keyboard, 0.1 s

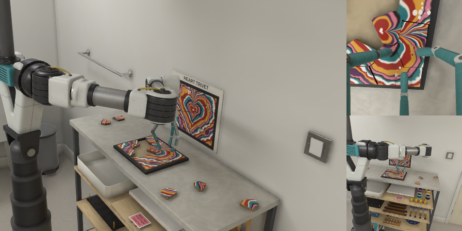R 15 747 1433, 0 100 1, 98 0 18, 50, tips 0 -31 200, 27 16 200, -27 16 200. Base. Camera 792, 2 38 92, 100 -6 0

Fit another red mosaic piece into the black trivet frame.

> d15 r1 s26 q1
